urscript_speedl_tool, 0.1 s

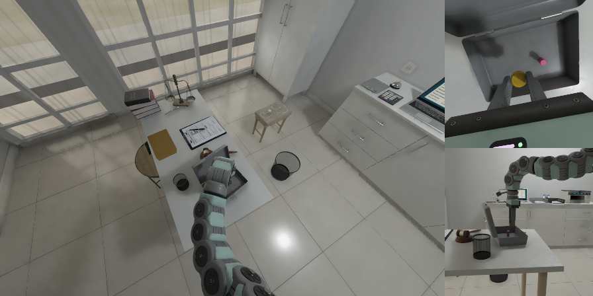R 11 886 318, 0 100 0, 78 0 63, 31. Base. Camera 1742, 0 84 54, 100 0 0

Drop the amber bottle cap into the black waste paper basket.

speedl(in_tool([0.000, 0.000, 0.000, 0.00, 0.00, 0.00]), a=5)
rq_move(254)
set_base([0.000, -0.154, 0.00])
